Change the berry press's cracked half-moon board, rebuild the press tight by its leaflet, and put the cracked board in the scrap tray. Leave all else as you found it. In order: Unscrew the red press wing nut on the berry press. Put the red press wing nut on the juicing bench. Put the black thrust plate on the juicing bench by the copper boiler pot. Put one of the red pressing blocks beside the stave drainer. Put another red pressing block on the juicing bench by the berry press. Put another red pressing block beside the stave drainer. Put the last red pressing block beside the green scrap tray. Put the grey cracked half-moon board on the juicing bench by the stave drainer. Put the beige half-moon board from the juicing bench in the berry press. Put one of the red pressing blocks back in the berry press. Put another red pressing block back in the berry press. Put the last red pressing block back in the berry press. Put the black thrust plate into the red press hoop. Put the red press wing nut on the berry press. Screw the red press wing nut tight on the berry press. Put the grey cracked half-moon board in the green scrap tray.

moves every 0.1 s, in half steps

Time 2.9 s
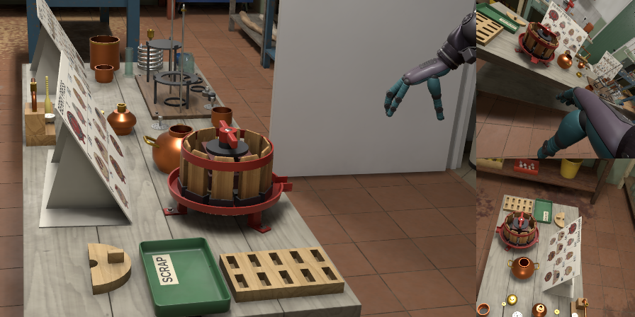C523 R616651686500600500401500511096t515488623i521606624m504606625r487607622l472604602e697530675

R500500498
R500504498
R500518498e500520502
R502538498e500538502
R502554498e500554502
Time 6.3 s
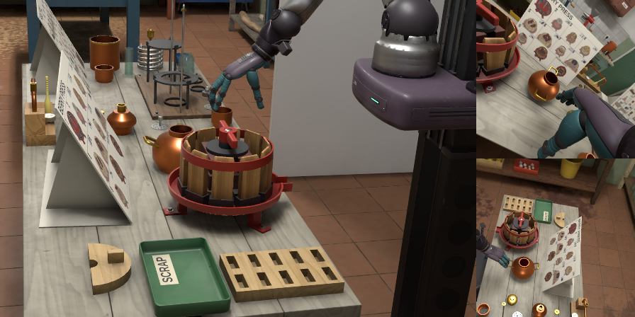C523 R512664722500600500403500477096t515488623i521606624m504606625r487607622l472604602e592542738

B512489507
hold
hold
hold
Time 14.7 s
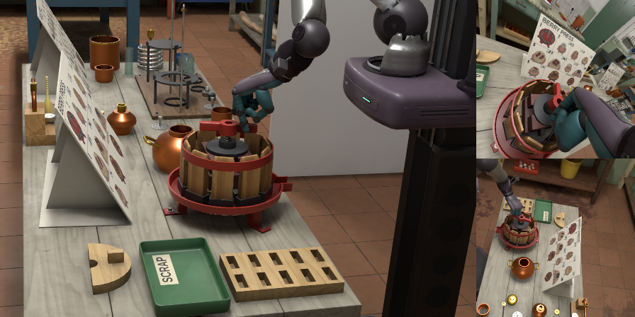C523 R518649645499600500406499535000t521544580i517549625m506544575r490540566l478539560e541532697

R429496596i500497499e561484570
R392496542i500498499e515506534
R384498485i500501500e471524498
R411498426i499503501e436534461
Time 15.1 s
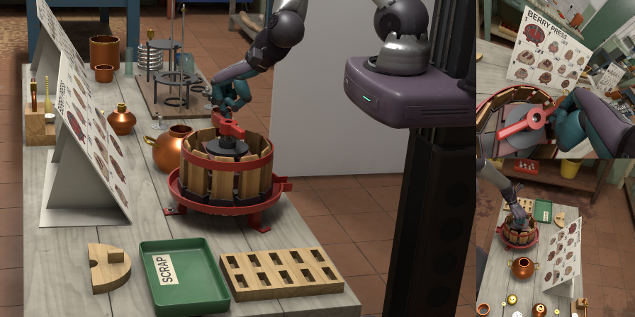C523 R504648655500600500406500535000t521544580i518544623m506544575r490540566l478539560e546531705

R455496389e427532435
R521496383i499503501e439520424
R576496403e458508428
R612496457i500501500e492488456
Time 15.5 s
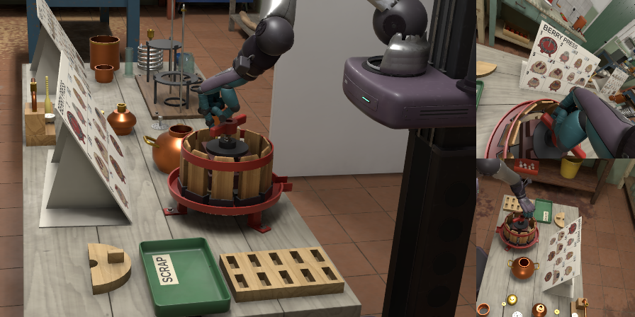C523 R502648637500600500406500535000t521544580i517550625m506544575r490540566l478539560e536535694

R621494514i500501500e520476489
R594496563i500501500
R558496588i501493498
R518498589i501492497
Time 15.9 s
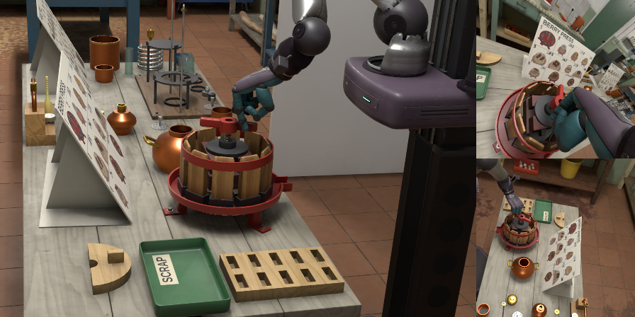C523 R519647643499600500406499535000t521544580i517550625m506544575r490540566l478539560e541531695

R492498577i501492497
R480498557i500497499e540490543
R479494538i500499500
R483476516i500499499
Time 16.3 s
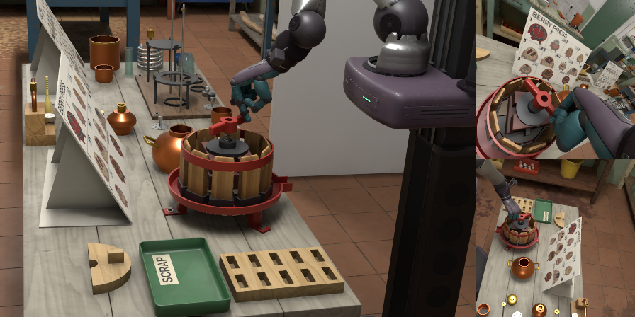C523 R517647654500600500406500535000t521544580i518542622m506544575r490540566l478539560e550528703

R485458494
R467452461i500501500
R449460438i499505503
R453476445i499506503
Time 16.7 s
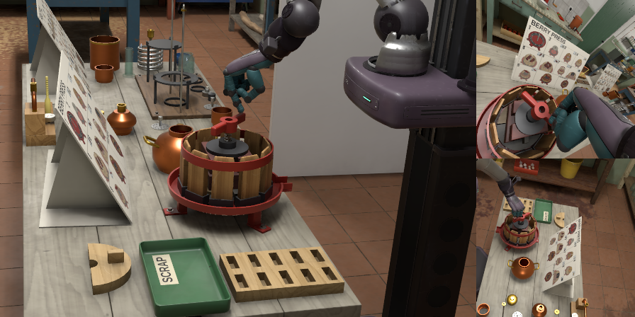C523 R511640650500600500407500535000t521544580i518543622m506544575r490540566l478539560e553524700

R472488469
Ri500502500
Ri500502501
hold
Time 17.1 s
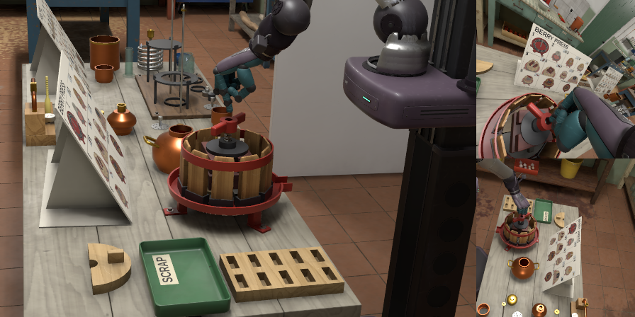C523 R508639646500600500406500535000t521544580i518546624m506544575r490540566l478539560e551524698

R502500501
Rt500500502i499504501e496506505
Rt499498518i499518504m500501511
Rt497481538i499537504m499513533
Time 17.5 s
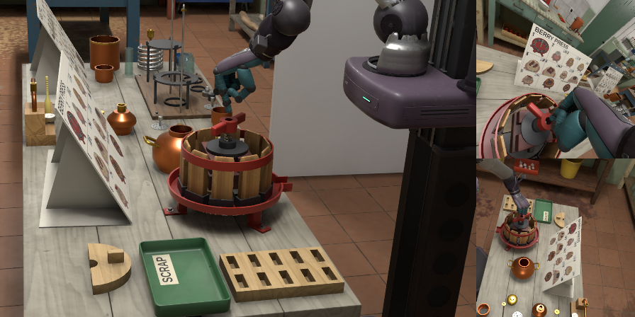C523 R508639645500600500406500535000t521544586i517551626m506543578r490540566l478539560e551525699

Rt495458540i504549501m499543547l501500500
Rt496449523i505540497m501557536
Ri505524496m501543514
Rt499482497i504512497m501524501
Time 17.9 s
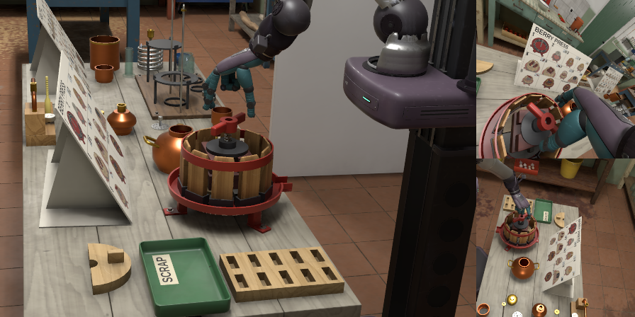C523 R508639645500600500406500535090t516494625i521601626m506597626r490540566l478539560e551525699

hold
hold
hold
hold
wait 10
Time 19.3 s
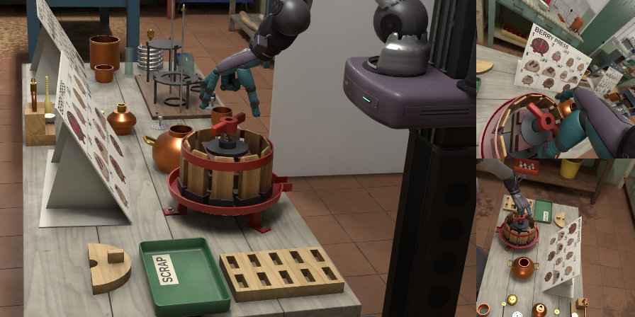C523 R508639645500600500406500535096t515488623i524605625m506606625r490540566l478539560e551525699

R502516501500520500500t500504501i500497501m500497500
R501532502500538500500t500518502i500487501m500488500
R502546501500538500500m500488500
R502546501t500513500i500491499m501488500
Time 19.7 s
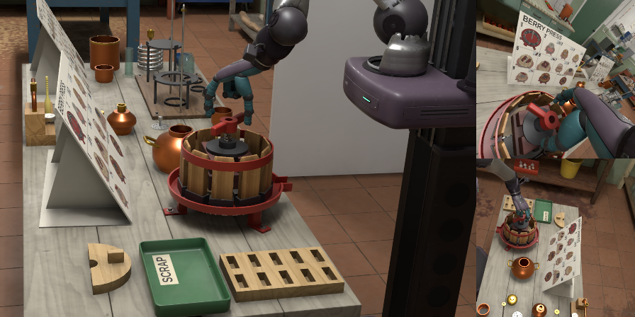C523 R508644645500600500414500551074t515504625i524592626m506594625r490540566l478539560e544529695

R502532501t500510500i500492499m501488500
R503516503t500506500i500489500m500488500
R501504502t500506500i500489500m500489500
Ri500495500m500495500
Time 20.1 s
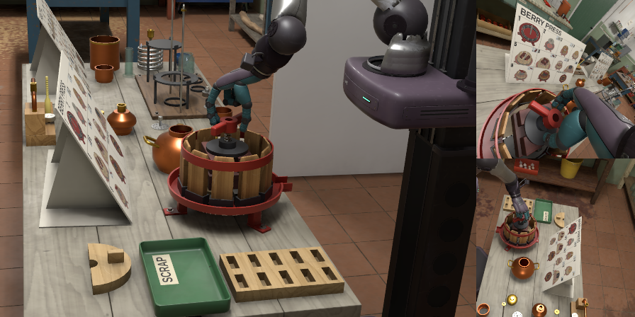C523 R508647646500600500415500552053t515512625i524580625m506580625r490540566l478539560e540532694

Rt500503500i500497500m500497500
Ri500498500m500498500
Rt500503500i500495500m500495500
Rt500504500i500495500m500495500
Rt500505500i500495500m500495500
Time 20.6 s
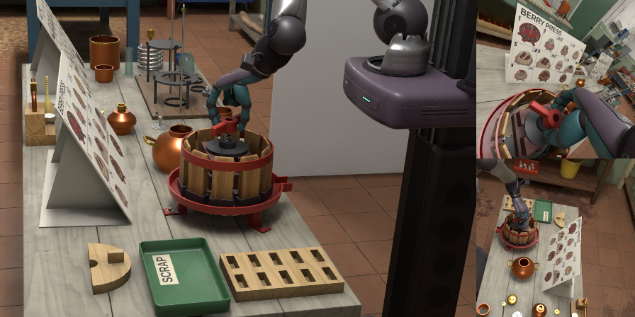C523 R508647646500600500415500552042t515517625i524574625m506574625r490540566l478539560e539532694

Rt500505500i500495500m500495500
Rt500504500i500495500m500495500
Rt500505500i500495500m500495500
Rt500505500i500495500m500495500
Rt500502500i500498500m500499500
Rt501519495i499490497m499491496r500500498l501501498
Rt503535487i498482494m499483492r500500497l501500497
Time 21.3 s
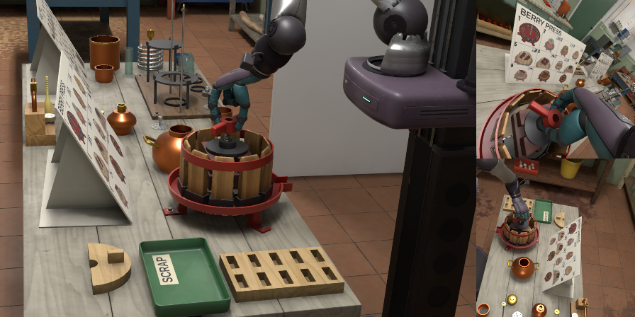C523 R508647646500600500415500552031t515523625i524568626m506569625r490540566l479539560e540532694

Rt505544480i497477492m499478490r500500497l501500497
Rr500500497l501500497
R502498501500486500500t505543480i496476491m499477490r500500497
R502498501500464500500t504543480r500500497l501500498e519494528
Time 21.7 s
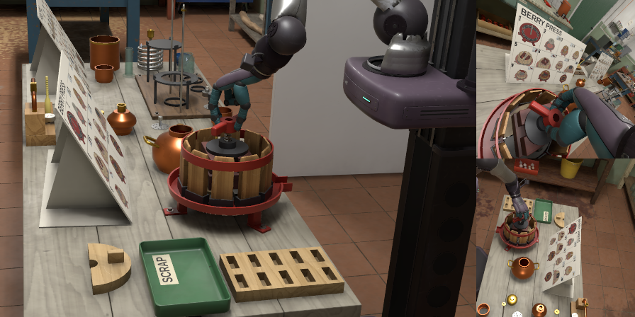C523 R508647645500600500414500551027t516525624i524567625m505568625r490540562l479539556e540532694

R501498502500442500500r500500497l500500498
R501498502500430500500t502537485i498479493m502481492l500500498
R501498502500424500500t502535486m502482493r500501497l500501498
R501498502500424500500t502540482i497478492m501480491l500501498e551488554
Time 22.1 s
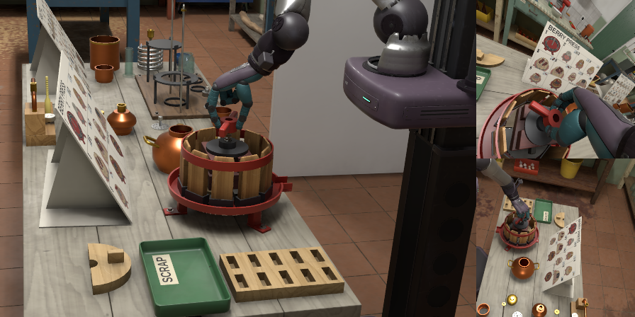C523 R508647646500600500401500517028t516524624i525567625m506567625r490540559l479539553e546530701

R502498501500424500500t502539483i496479493m499480491
R502498501499426502500t502534487i497482494m499483493r500501498l500501499
R502498501499426502500t503538484i497480493m499481492
R501498502498424499500t503542481i497478492m500479491r499501499l500501499e541492533
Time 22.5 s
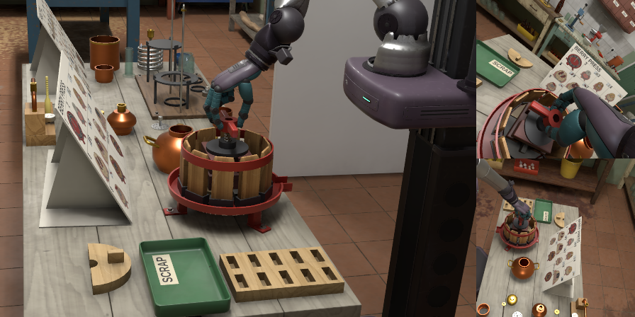C523 R508647645500600501404500473028t516524624i524567625m505567625r490541556l478541551e554528709

R501498502498424499500t504544479i497477491m500478490r499502500l500501499
R501498502498424499500
R502494501500438500500r500501500
R502490501500462500500
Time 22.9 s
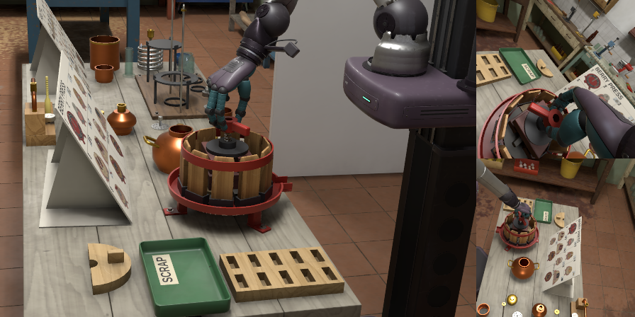C523 R508647646500600500424500435027t514525624i525566625m507568625r490543556l478542551e558526710

R502482501
R502476501
R502476501
hold
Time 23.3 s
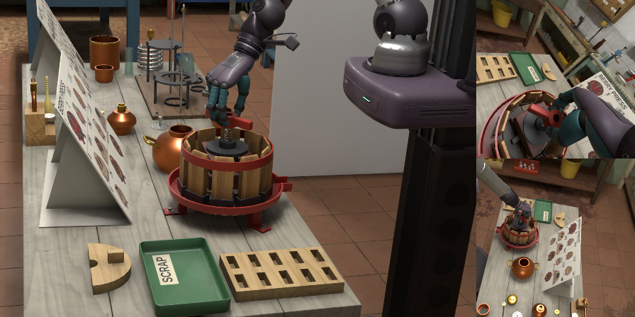C523 R508644646500600500429500430027t513525624i525566625m507568626r490543556l478542551e561522707

R502490501
R502494501
Rt508543479m498477489
hold
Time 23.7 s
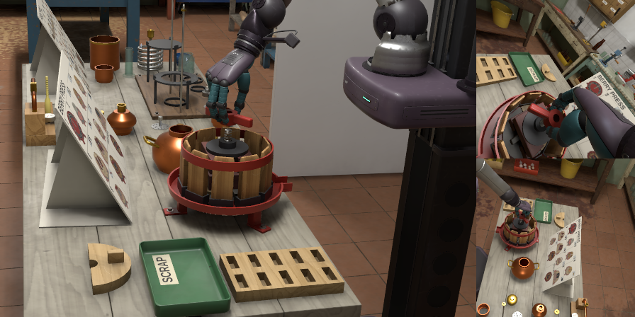C523 R508643646500600500428500430027t514525624i525566625m507568626r490543556l478542551e562521706

hold
hold
R514496539500504500500
R528496577500508500500
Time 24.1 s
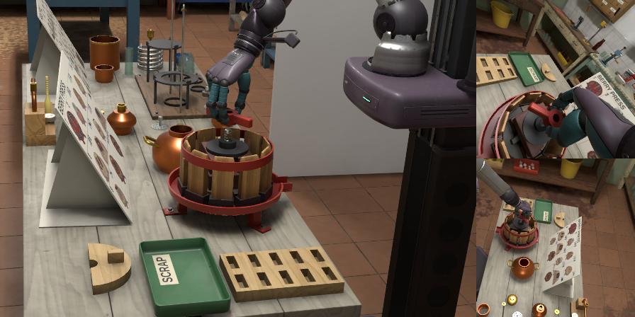C523 R508643646500600500428500430027t515525624i525566625m507568625r490543556l478542551e563521706

R540502614499512502500
R545514625499512502500
R544532627500512500500
R542550622500512500500
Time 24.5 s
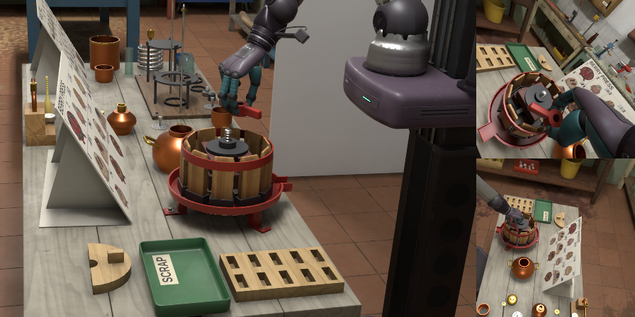C523 R515645667500600500424500436027t515525624i525566625m507568625r490543556l478542551e577524719

R539570611500514500500
R535586602500514500500
R531602586501514498500
R525614572501514498500
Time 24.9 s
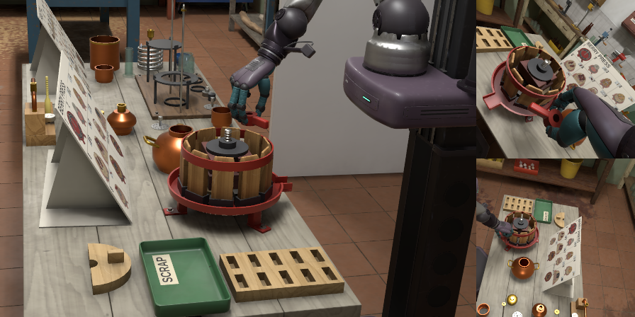C523 R520659685500600499419499442027t515525624i525566625m507568625r490543556l478542551e584538736

R520624554502512499500
R516628540502512501500e520660583
R511626526502512501500
R508616515500512500500t508543480i496477491m498477489
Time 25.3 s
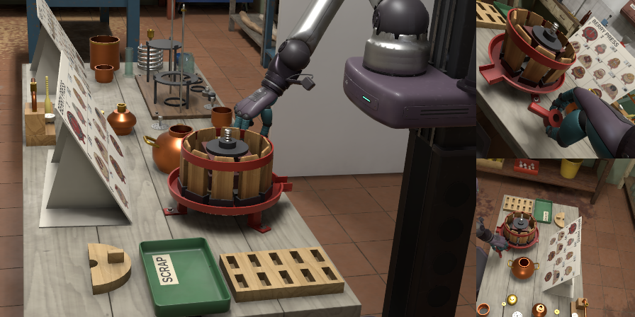C523 R523681693500600500414500448027t515525624i525566625m507568625r490543556l478542551e587564751

R507592506
R504568501
R502538499502502501500
R501516498
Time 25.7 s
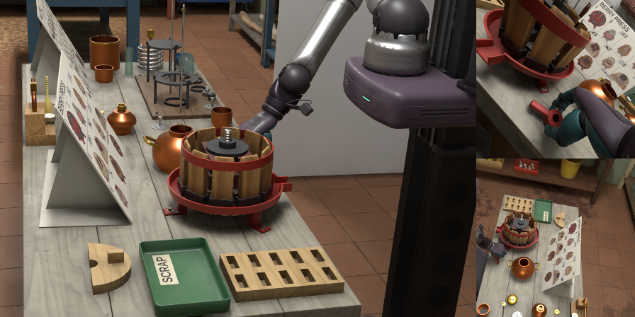C523 R524695694500600500413500451027t518524624i525566625m505566625r490543556l478542551e589581756

Rt504544479
hold
hold
Rt501524493i497488497m500489496
Rt501500500i500499500m500499500
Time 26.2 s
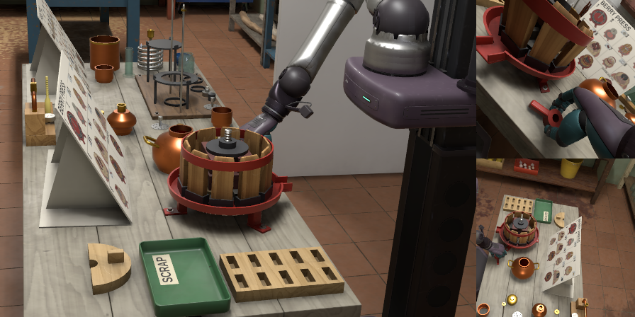C523 R524695694500600500413500451028t518524624i524567625m505566625r490543556l478542551e589581756

Rt500498500i500502500m500502500
R500498500t500497500i501504500m500504500
Rt499491499i500510499m500510499r500499502l500499501
R500492500t498489500i499512500m501512500r500498504l501498505
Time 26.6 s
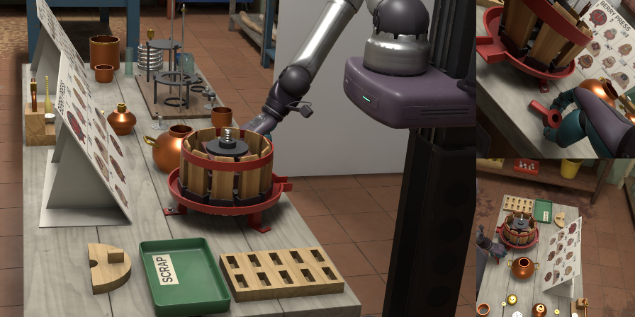C523 R524695694500600500413500451038t518519624i525572625m505572625r490543557l478541551e589581756

R501464498500502500500t497493500i499507500m501508500r500499503l500499504
R501430496500504500500t498499500m501503500r500499506l501498504
R499398489500514500500t499502500l501499504
R495382482500526500500r500499505l501499504e518398472
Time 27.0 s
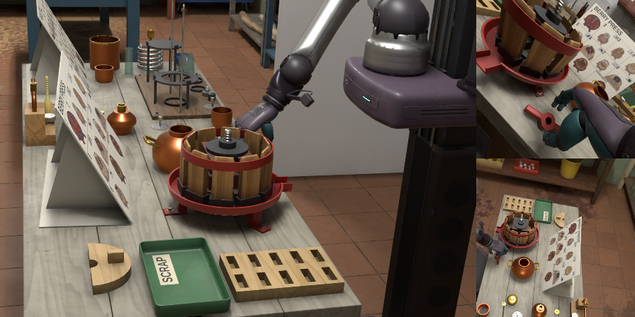C523 R523686694500600500411500454052t516513624i524579625m506580625r490541563l479539557e589571754

R490376468500534500500r500500502e513404468
R486378454500536500500r500500502e502408465
R482384441500536500500t499501500e479414458
R477394429500536500500e458422457
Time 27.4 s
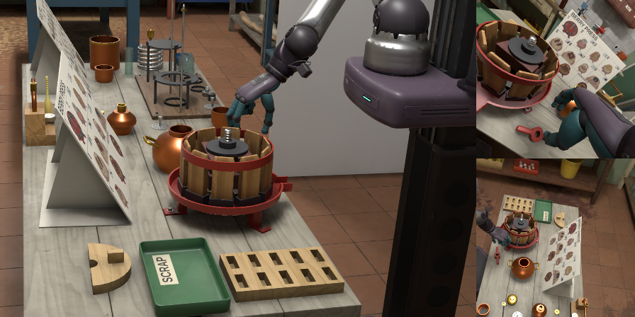C523 R521665687500600500404500473051t515514624i524579625m506580625r490540566l479539559e590555748

R474406416500536500500l500500501e430434453
R471418404500536500500e404448449
R468432393500536500500e375466443
R464446388500536500500e353480433
